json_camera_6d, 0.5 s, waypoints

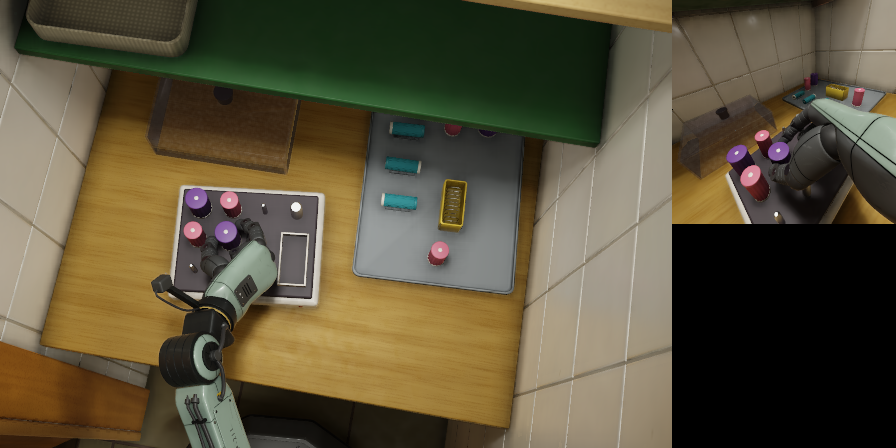R -173 21 1368, -33 -42 85, 89 -45 12, 20, tips 21 29 149, 25 82 151, 8 54 76, -13 51 68. Base. Camera 2273, 0 -26 -97
{"arm": {"position": [-0.173, 0.021, 1.368], "rotation": [-0.329, -0.789, -0.519, 0.886, -0.448, 0.120], "gripper": 0.020, "thumb": [0.021, 0.029, 0.149], "index": [0.025, 0.082, 0.151], "middle": [0.008, 0.054, 0.076], "ring": [-0.013, 0.051, 0.068]}, "base": [0.000, 0.000, 0.000]}

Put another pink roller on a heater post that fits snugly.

{"arm": {"position": [-0.153, 0.021, 1.322], "rotation": [-0.307, -0.794, -0.524, 0.902, -0.419, 0.107], "gripper": 0.027, "thumb": [0.019, 0.025, 0.149], "index": [0.020, 0.088, 0.150], "middle": [0.007, 0.053, 0.089], "ring": [-0.013, 0.049, 0.079]}, "base": [0.000, 0.000, 0.000]}
